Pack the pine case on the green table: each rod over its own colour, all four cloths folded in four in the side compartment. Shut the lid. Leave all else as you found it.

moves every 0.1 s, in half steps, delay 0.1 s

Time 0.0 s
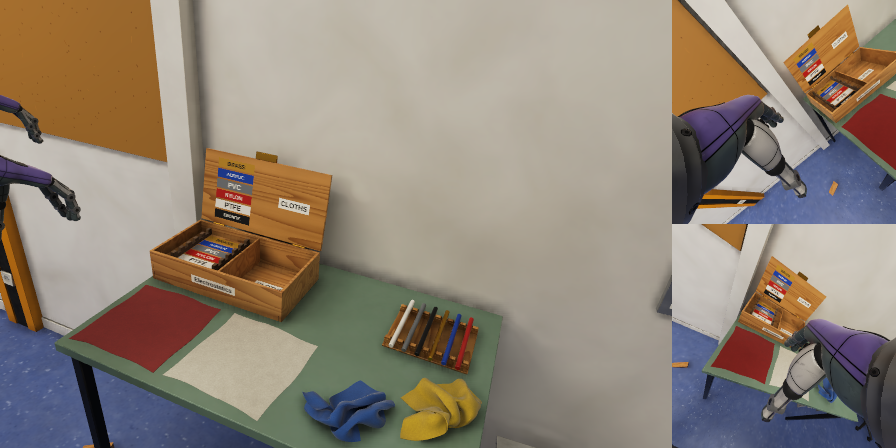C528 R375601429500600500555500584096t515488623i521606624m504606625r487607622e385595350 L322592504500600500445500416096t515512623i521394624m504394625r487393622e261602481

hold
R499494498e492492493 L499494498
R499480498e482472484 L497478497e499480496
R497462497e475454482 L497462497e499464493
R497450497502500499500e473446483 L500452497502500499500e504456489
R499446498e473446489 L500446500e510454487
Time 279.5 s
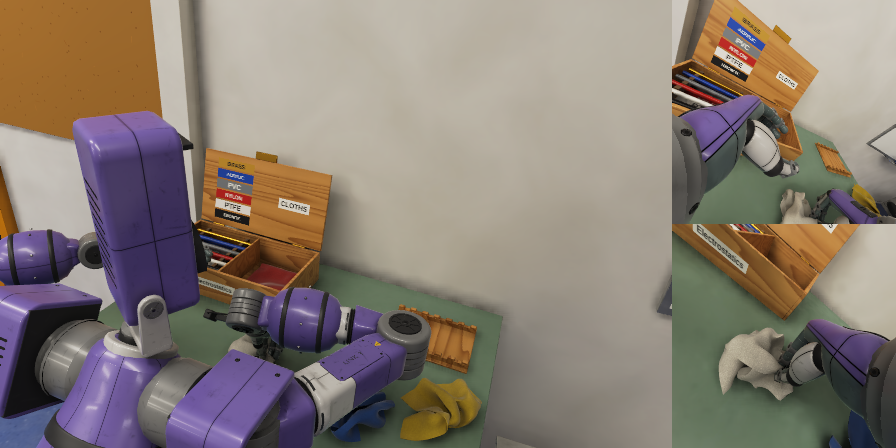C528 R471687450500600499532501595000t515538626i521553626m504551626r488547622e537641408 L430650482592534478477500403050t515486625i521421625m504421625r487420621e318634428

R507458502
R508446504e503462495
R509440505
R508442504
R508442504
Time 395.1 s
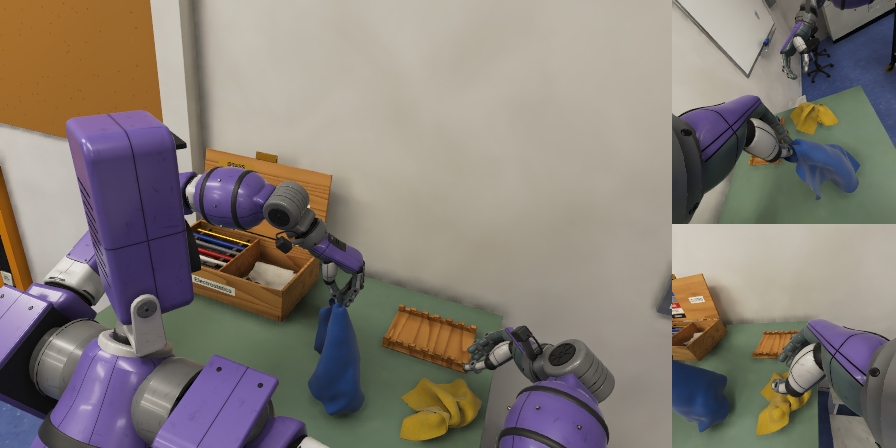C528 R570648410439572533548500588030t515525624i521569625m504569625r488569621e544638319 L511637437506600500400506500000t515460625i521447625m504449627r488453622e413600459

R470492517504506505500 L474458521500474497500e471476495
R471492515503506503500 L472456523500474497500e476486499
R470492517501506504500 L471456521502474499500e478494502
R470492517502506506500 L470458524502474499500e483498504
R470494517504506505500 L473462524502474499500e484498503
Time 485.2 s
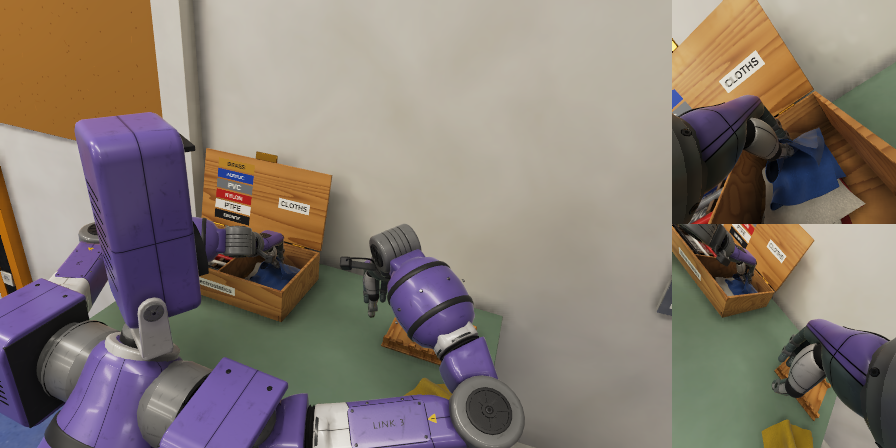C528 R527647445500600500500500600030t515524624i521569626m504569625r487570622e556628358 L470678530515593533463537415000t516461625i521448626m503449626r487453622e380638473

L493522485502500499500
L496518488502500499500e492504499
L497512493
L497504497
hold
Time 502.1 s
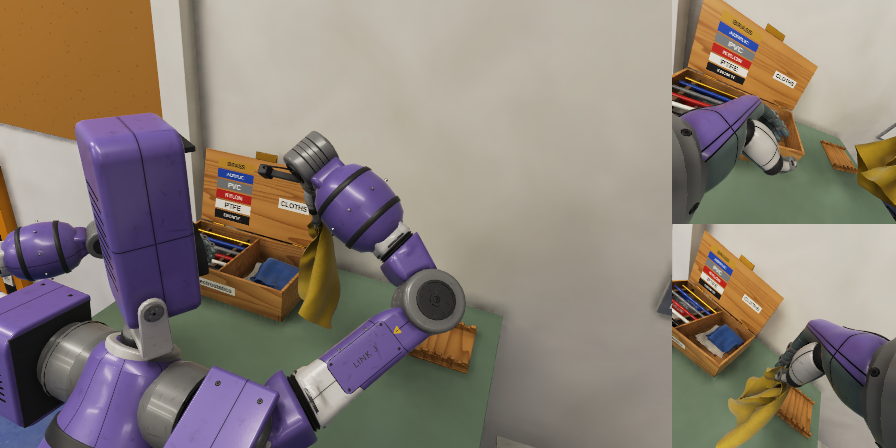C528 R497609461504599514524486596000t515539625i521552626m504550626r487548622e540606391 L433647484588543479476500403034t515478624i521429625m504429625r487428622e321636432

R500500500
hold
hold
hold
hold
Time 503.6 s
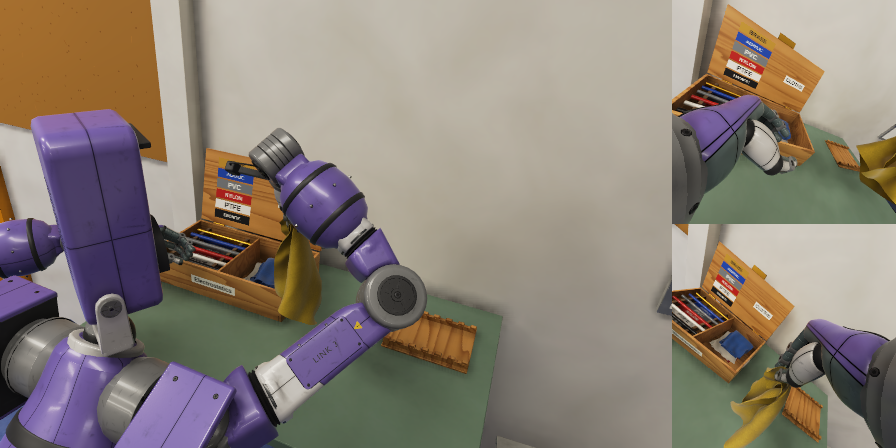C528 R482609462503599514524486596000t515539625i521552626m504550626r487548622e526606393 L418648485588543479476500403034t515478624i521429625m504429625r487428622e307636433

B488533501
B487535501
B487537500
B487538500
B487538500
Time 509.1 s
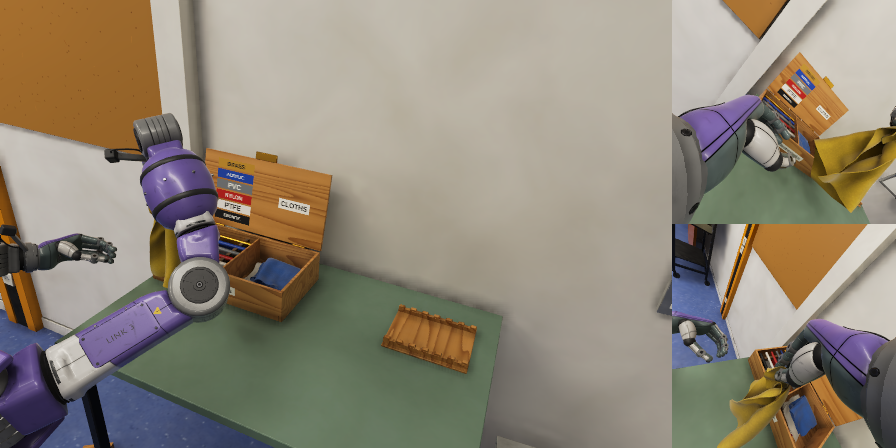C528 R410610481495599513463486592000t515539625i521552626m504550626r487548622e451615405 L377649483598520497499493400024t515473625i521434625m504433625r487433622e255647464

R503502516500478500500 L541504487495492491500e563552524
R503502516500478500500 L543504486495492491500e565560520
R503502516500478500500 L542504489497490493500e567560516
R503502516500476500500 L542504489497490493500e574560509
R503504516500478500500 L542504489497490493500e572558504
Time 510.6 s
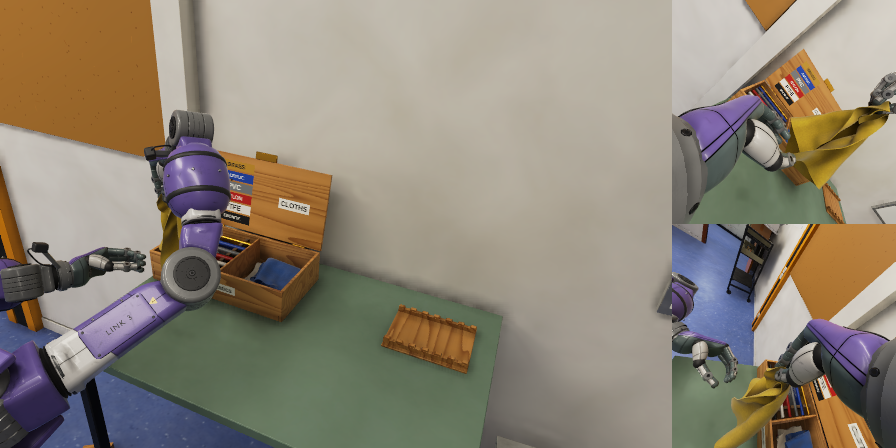C528 R411611488491599510435486575000t515539625i521552626m504550626r487548622e445616414 L395650479599509509510486402024t515473625i521434625m504433625r487433622e285672471

hold
hold
hold
hold
hold
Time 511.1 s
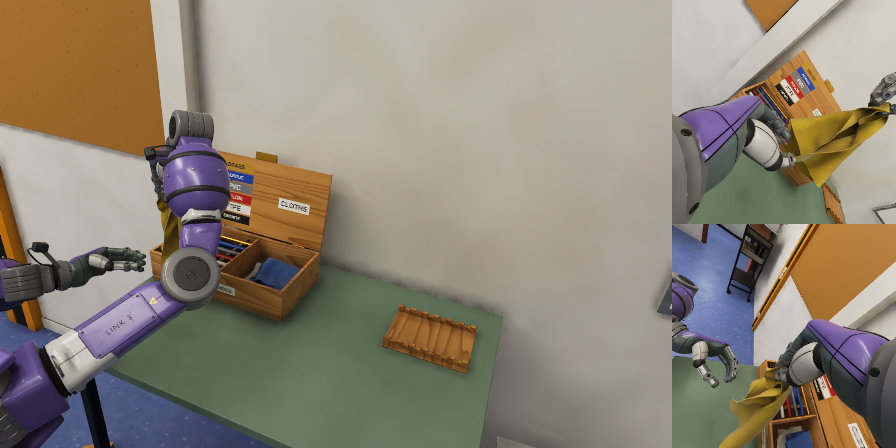C528 R411611488491599510435486575000t515539625i521552626m504550626r487548622e445616414 L395650479599509510511486402024t515473625i521434625m504433625r487433622e285672471

hold
hold
hold
hold
hold
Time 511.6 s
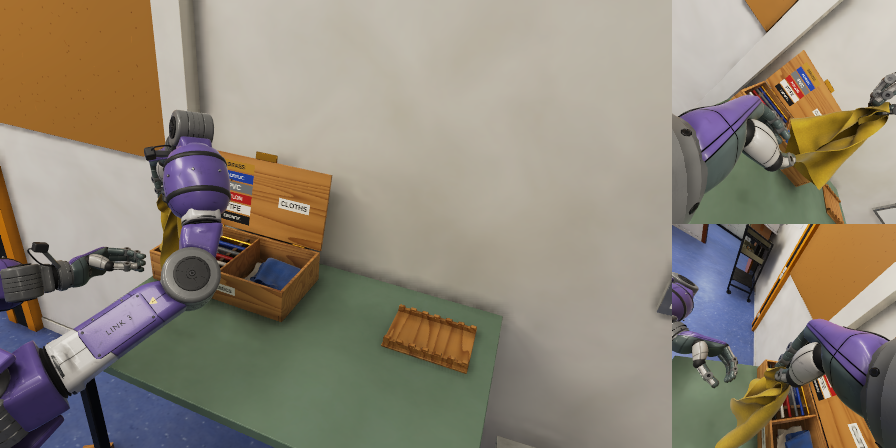C528 R411611488491599510435486575000t515539625i521552626m504550626r487548622e445616414 L395650479599509510511486402024t515473625i521434625m504433625r487433622e285672471

hold
hold
hold
hold
hold
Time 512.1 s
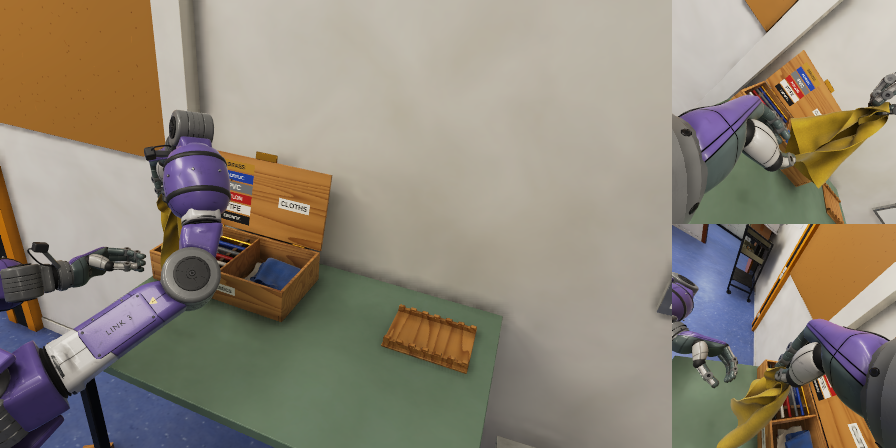C528 R411611488491599510435486575000t515539625i521552626m504550626r487548622e445616414 L395650479599509510511486402024t515473625i521434625m504433625r487433622e285672471

hold
hold
hold
hold
hold
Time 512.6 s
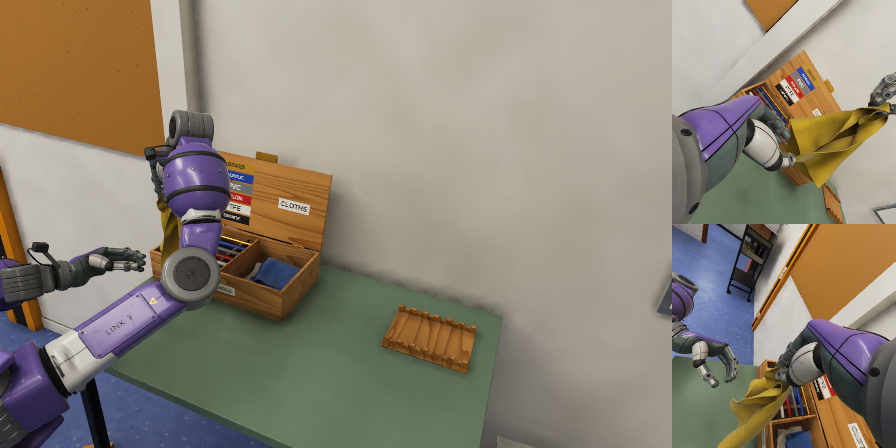C528 R411611488491599510435486575000t515539625i521552626m504550626r487548622e445616414 L395650479599509510511486402024t515473625i521434625m504433625r487433622e285672471

hold
hold
L507502502502506499500t500498500r500501500
L515504503503510497500t500499500i500501500m500501500e498514491
L524506504506512498500e504526486
L529506505506514498500e510528487
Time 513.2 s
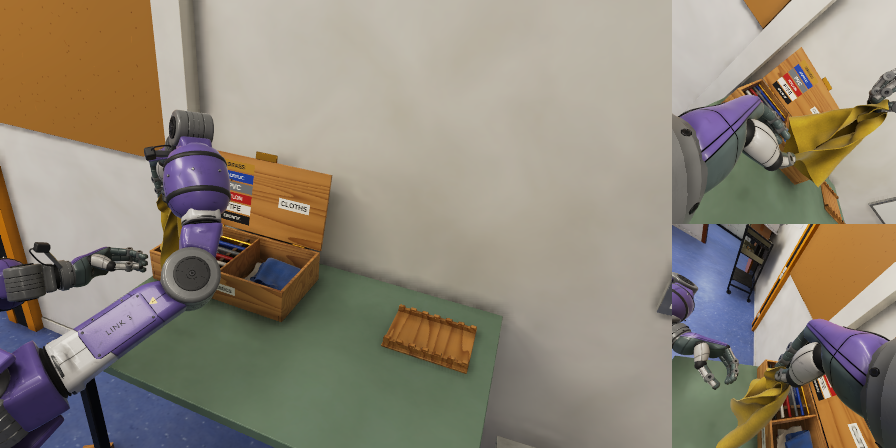C528 R411611488491599510435486575000t515539625i521552626m504550626r487548622e445616414 L396651479599508506507487401023t515472625i521434625m504434625r487434622e285673470

R500500500 L528504503506512498500e512524490
L523502500e518518493
L520500499e522512495
L520500499500500500500
L520502499
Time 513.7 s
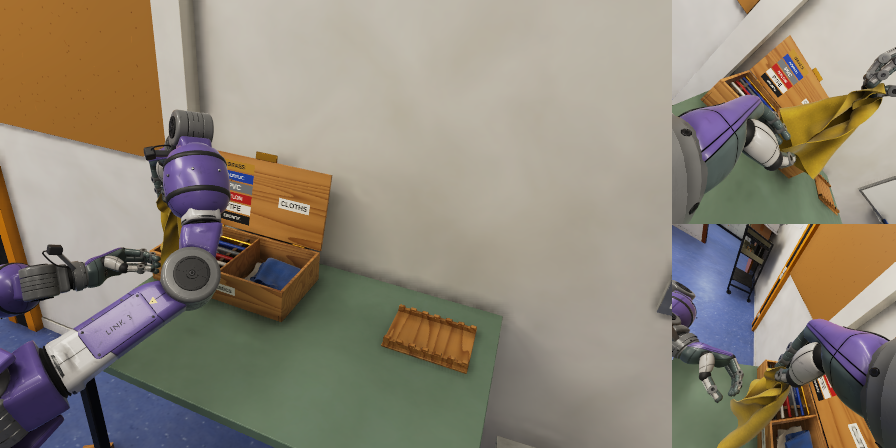C528 R411611488491599510435486575000t515539625i521552626m504550626r487548622e445616414 L403651479600507499499491400022t515471625i521435625m504434625r487434622e289678468

L520502499
L520500499
L520500499
L517502499
L512502498
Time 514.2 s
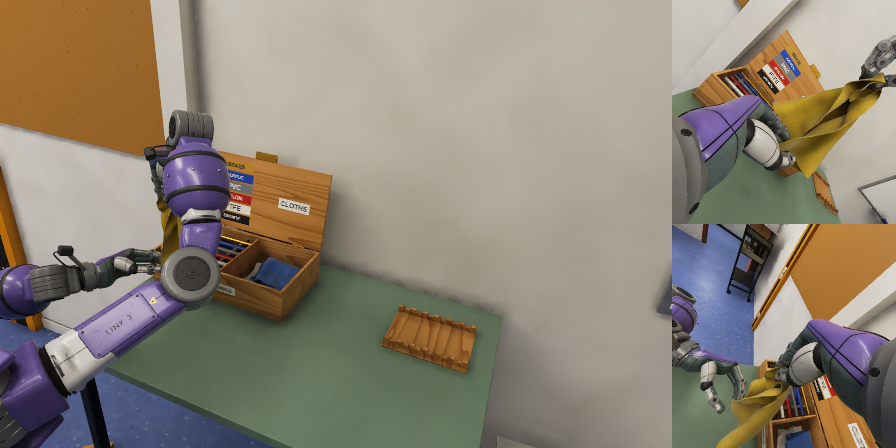C528 R411611488491599510435486575000t515539625i521552626m504550626r487548622e445616414 L409652479600507499499491400022t515472625i521435625m504434625r487434622e295679468

hold
hold
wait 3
Lt500495500i500505500m500505500r500505500
hold
Lt500494500i500505500m500505500r500506500
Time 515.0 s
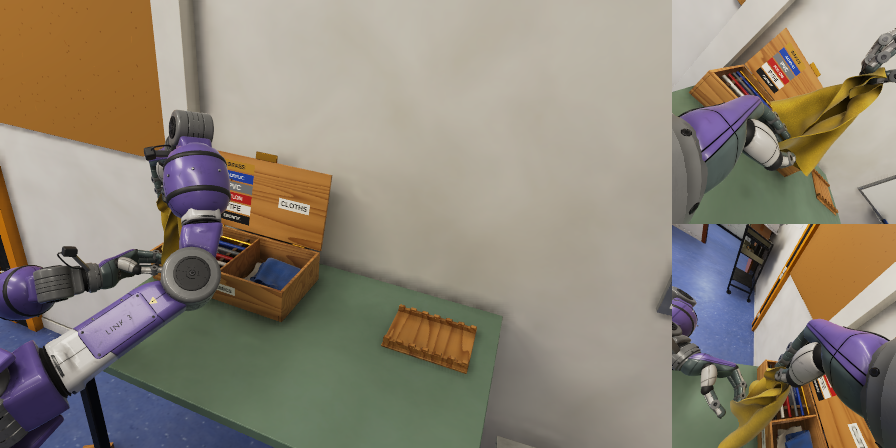C528 R411611488491599510435486575000t515539625i521552626m504550626r487548622e445616414 L410652479600507499499491400020t515471625i521436625m504435625r487435622e297680467

Lt500495500i500505500m500505500r500506500
Lt500495500i500505500m500505500r500506500
Lt500495500i500505500m500505500r500506500
Lt500495500i500506500m500505500r500506500
Lt500494500i500505500m500505500r500506500
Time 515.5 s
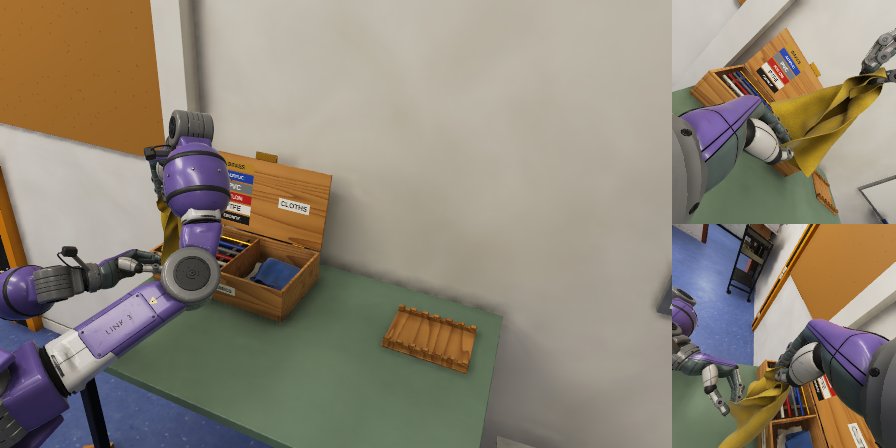C528 R411611488491599510435486575000t515539625i521552626m504550626r487548622e445616414 L410652479600507499499491400004t515462625i521444626m504444625r487445622e297680468

Lt499494500i500506500m500505500r500506500
Lt500493499i500507498m500505500
Lt500493499m500505500
Lt500492498m500502499
Lt501486496i499507498m500503498
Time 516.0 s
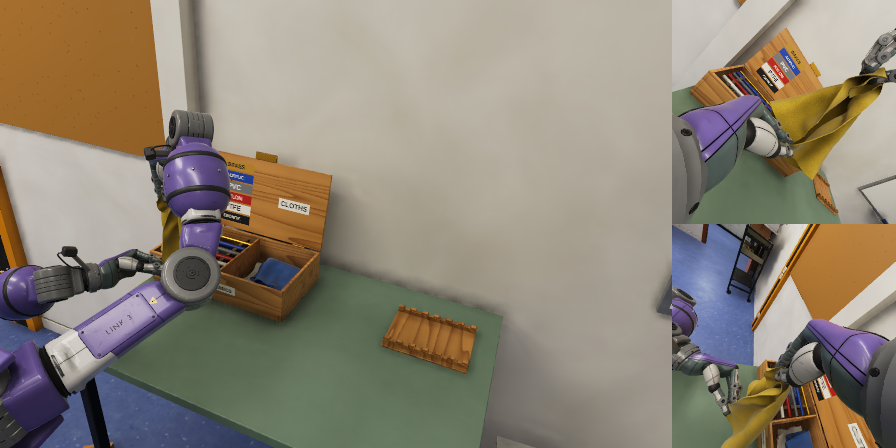C528 R411611488491599510435486575000t515539625i521552626m504550626r487548622e445616414 L410652479600507499499491400000t515461626i522450625m504450626r487452622e297680468

Lt502480494i498509496m500506497
hold
hold
hold
hold
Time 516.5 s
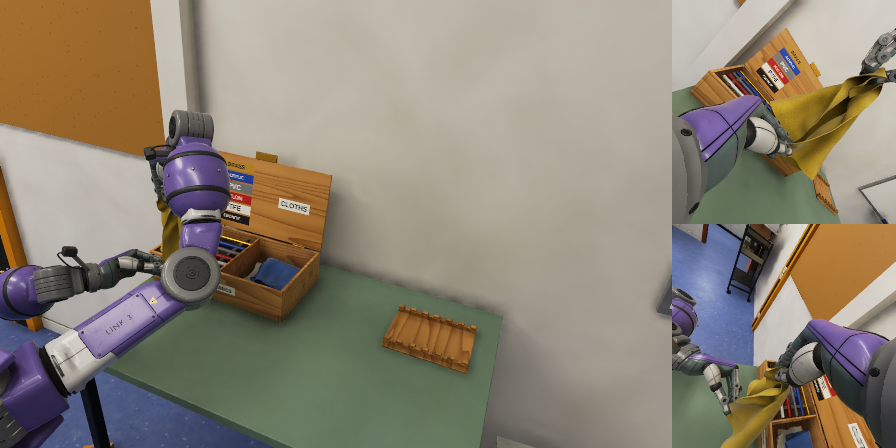C528 R411611488491599510435486575000t515539625i521552626m504550626r487548622e445616414 L410652479600507499499491400000t514458626i521448626m503450626r487452622e297680468

hold
hold
R503500497500504500500 L497496505502502506500
R509500495500510500500 L491490508503504513500
R514500492500516500500 L486484511503504520500e484450528
R515500490500520500500 L481480515503504526500e482436532
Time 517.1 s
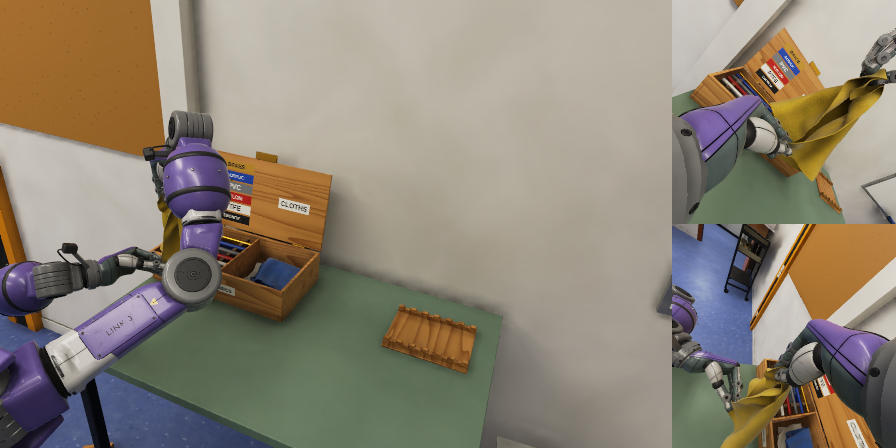C528 R412611487491599510438486577000t515539625i521552626m504550626r487548622e446616413 L409651480599511497498492400000t514458626i521448626m503450626r487452622e296677469

R517498489500524500500 L478478518504506530500e481432531
R517498489500524500500 L478480515505506529500e482436525
R517500489500524500500 L480480513505506529500
R518502488500524500500 L481476515505506529500
R514502489500522500500 L483476514507508528500
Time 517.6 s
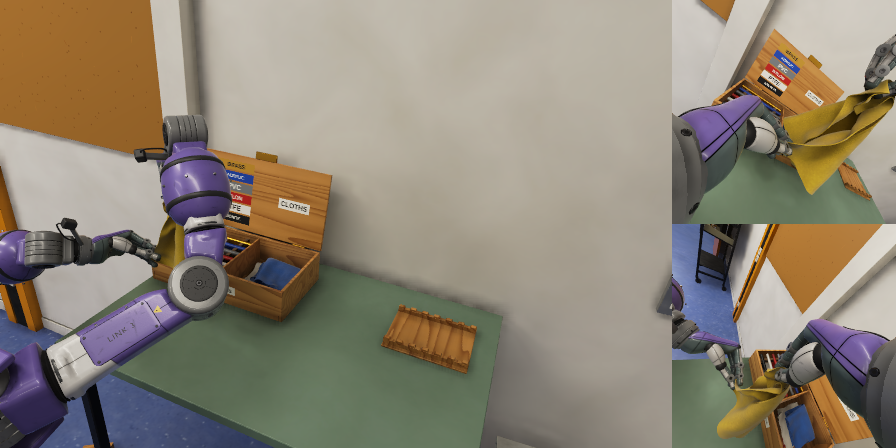C528 R417611485494599512456486589000t515539625i521552626m504550626r487548622e450616407 L404647483593536494495496400000t514458626i521448626m503451626r487452622e291660476

R514500492500520500500 L483476514507508528500
R512500493500518500500 L483474514507508528500
R512502493500518500500e509494482 L484474513507508528500
R512502493499518498500 L486472511508508529500
R511500491499516498500 L486472508510508528500
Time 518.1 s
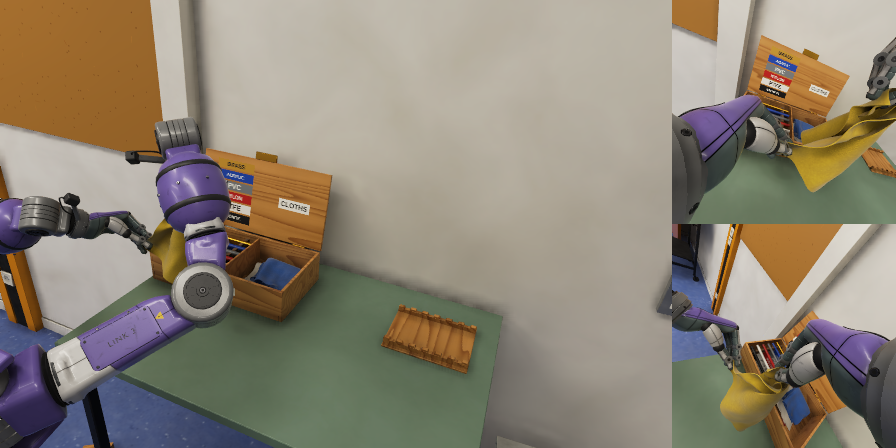C528 R420611482496599513473486595000t515539625i521552626m504550626r487548622e453616403 L399641487580559491489500401000t514458626i521448626m503451626r487452622e290646479

R509502492500516500500 L486472508509508527500
R511502494500518500500 L488474510509508527500
R511502494498518501500 L488472510509508527500e513448500
R511502491497518500500 L489472509509508527500
R509502492499518498500 L489470509510508525500
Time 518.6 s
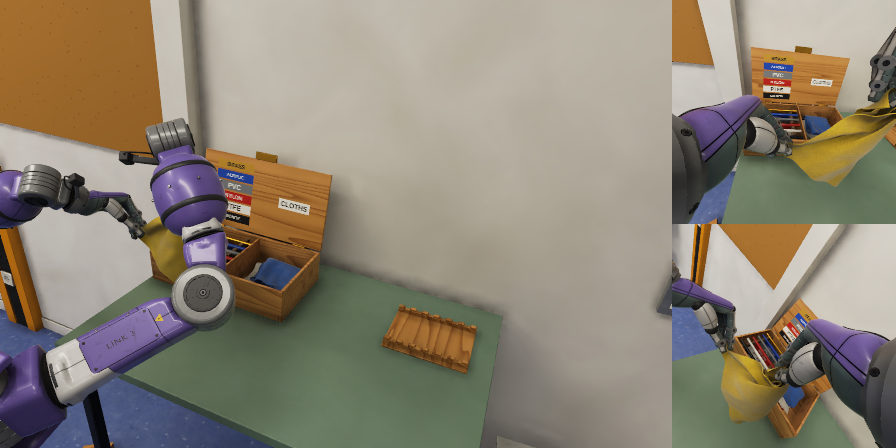C528 R423612480498599513489487599000t515539625i521552626m504550626r487548622e455615400 L394634490561578491481504402000t514458626i521448626m503451626r487452622e293633480

R508502494500518500500 L491470508511508527500
R506502495500516500500 L492470506511506527500
R506502495499514498500 L492468506511506527500
R503502495497512500500 L494468505511508527500
R505502496498512501500 L495468507513508528500
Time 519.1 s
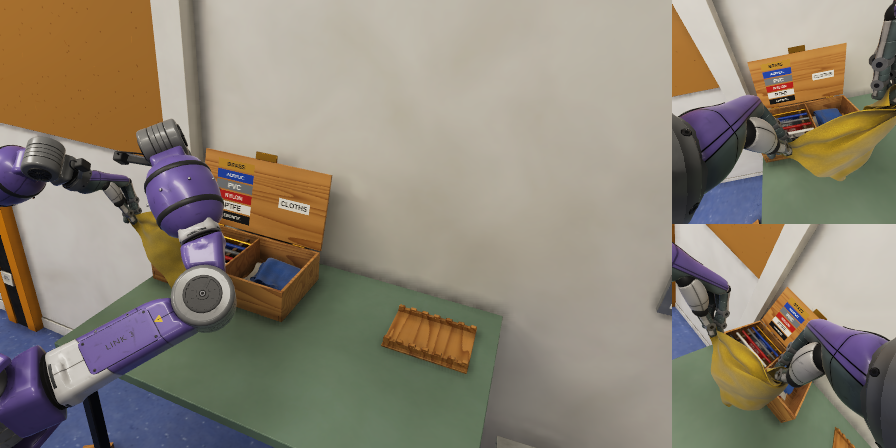C528 R426612478501599512504488599000t515539625i521552626m504550626r487548622e455614399 L391627492540592496473508404000t514458626i521448626m503451626r487452622e299622479

R506502495500514500500 L497468505511506527500
R506504495500514500500 L497468505511506527500
R503502495499514498500 L495468504513508526500
R505502496499514498500 L495470504513508526500
R505500496498512501500 L495476504509504521500
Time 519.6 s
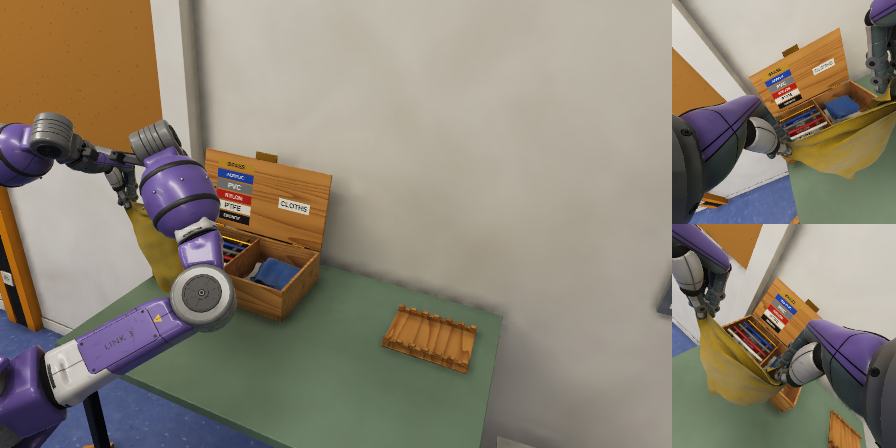C528 R427613477502599511517489598000t515539625i521552626m504550626r487548622e455613398 L389618493516599504463510407000t514458626i521448626m503451626r487452622e306611476

R505500496498508501500 L498484504507502515500
L498490501505502509500
hold
hold
hold
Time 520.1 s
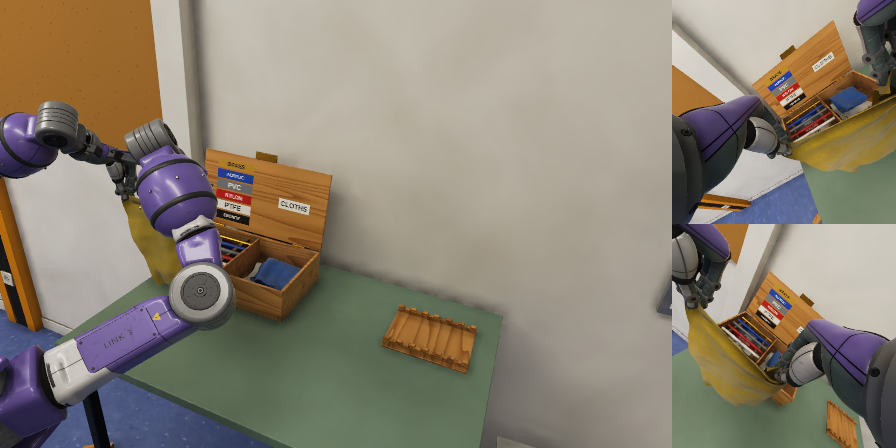C528 R427613477502599510523489597000t516539625i521553626m504550625r487548622e455613398 L388614494504599509459510409000t514458626i521448626m503451626r487452622e310606474

hold
hold
R497502500t500511496i499492497m500497498
R494504502499502498500t500503498i500500499m499505500r500508501
Rt499490500i500515501m499514501r499520502
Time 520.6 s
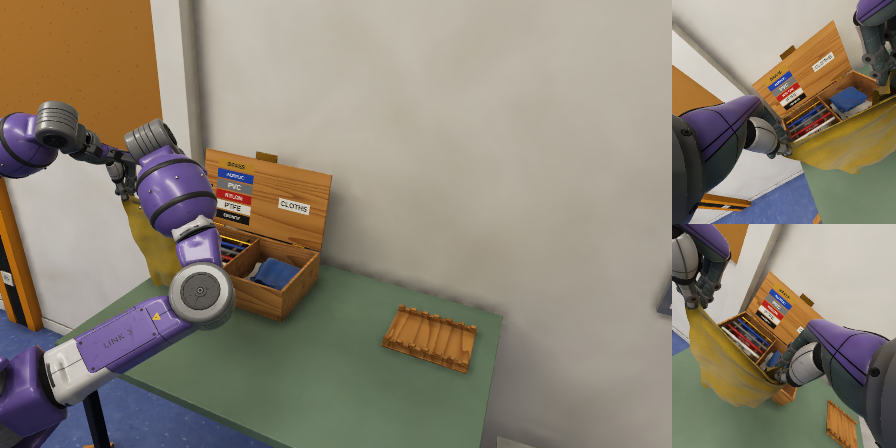C528 R427613477502599510523489597000t516539625i521553626m504550625r487548622e455613398 L388614494504599509459510409000t514458626i521448626m503451626r487452622e310606474

Rt499483500i500519501m500519501r500520500
Rt499481500i500518499m500514499r501513499
Rt500489500i500509499m500511500r501508499
Rt500496500i500503499m500506500r500506500
Rr500504500
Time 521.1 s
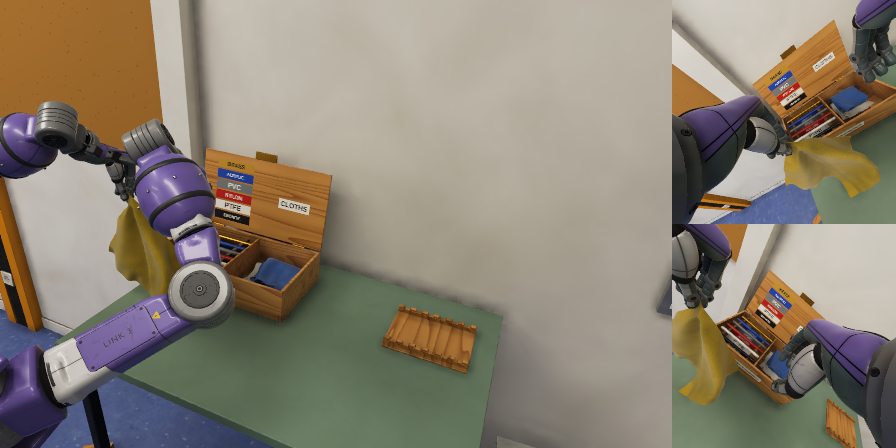C528 R427614477503599510524490597034t515522624i521572626m504569625r488569622e454613399 L388614494504599509460510409000t514458626i521448626m503451626r487452622e310606474

hold
hold
hold
hold
hold
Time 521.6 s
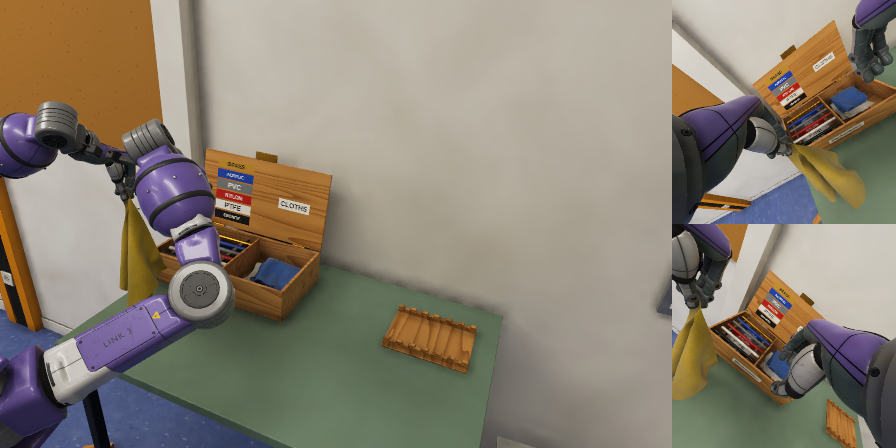C528 R427614477503599510524490597037t515521625i521573626m504573626r487573622e454613399 L388614494504599509460510409000t514458626i521448626m503451626r487452622e310606474

hold
hold
hold
R506500495502502506500e507500487 L501498502
R515502490503506513500 L501494502502498499500
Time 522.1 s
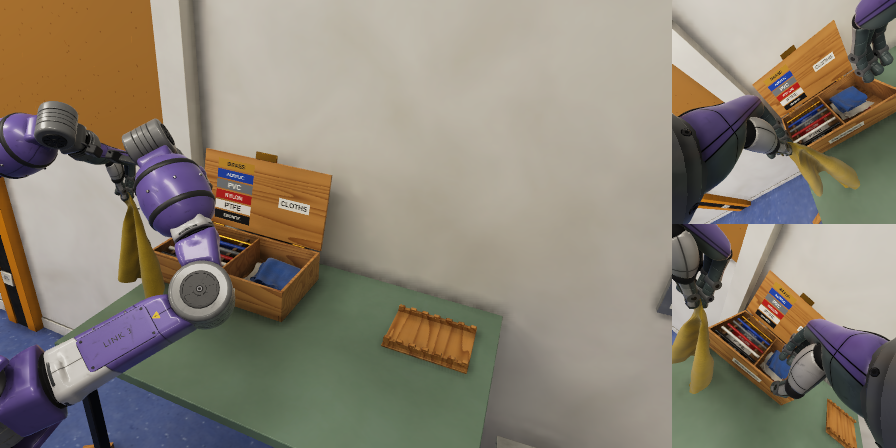C528 R427614477503599510524490597037t515521625i521573626m504573626r487573622e454613399 L388614494504599509460510409000t514458626i521448626m503451626r487452622e310606474

R524504486506512521500 L503492500502494499500
R529506482509514527500 L503490500502494499500
R532506479508516529500 L503488500502494499500
R532506479507516531500 L503488500500494500500e507484492
R529510479508514529500 L503488500500494500500
